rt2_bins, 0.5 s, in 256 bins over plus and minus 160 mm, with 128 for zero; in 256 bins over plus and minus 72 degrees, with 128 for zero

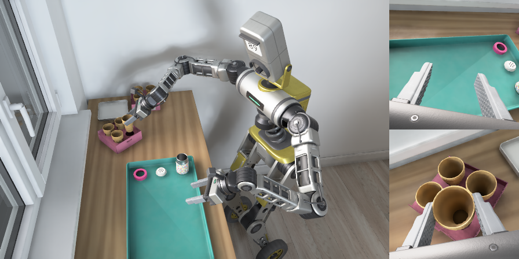R 558 -363 129, 65 -35 -67, -47 -88 0, 51. L 534 239 222, 62 -55 -56, -66 -75 0, 60. Base. Camera 881 898 1147, -36 -67 -65, -88 48 0

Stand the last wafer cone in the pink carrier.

0 128 128 110 128 128 128 142 128 128 128 128 128 128 116 128 128 128
